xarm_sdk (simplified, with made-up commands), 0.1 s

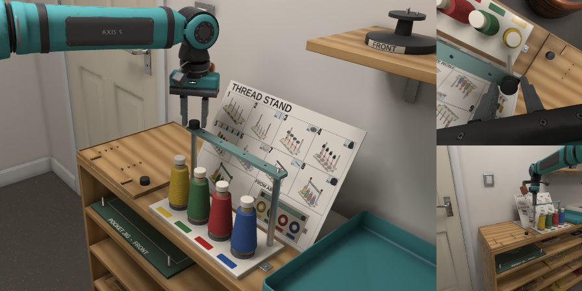R 585 -308 218, 0 -1 -100, -40 92 -1, 36. Camera -221 -841 648, 77 44 -46, 52 -86 4
arm.set_servo_cartesian([584.8, -307.7, 217.7, -179.7, 0.0, -156.6])
arm.set_gripper_position(278)

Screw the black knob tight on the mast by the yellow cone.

arm.set_servo_cartesian([584.7, -308.2, 217.7, -179.8, 0.0, -124.6])
